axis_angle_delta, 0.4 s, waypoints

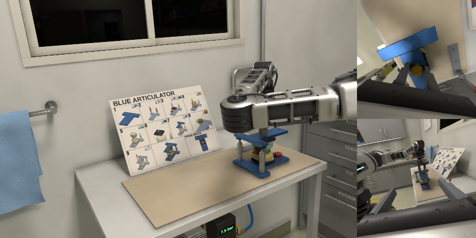R 342 -116 270, 0 99 -15, 100 1 6, 110. L 383 258 142, 0 0 -100, 87 -49 0, 36. Base. Camera -372 860 474, 90 -34 -28, -38 -92 -8

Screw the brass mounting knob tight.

right position: 0.0 0.0 0.0
left position: 0.0 -0.1 0.0; rotation: 0.00 0.00 1.00 48.6; gripper: 0.0
base: -0.1 0.0 0.0
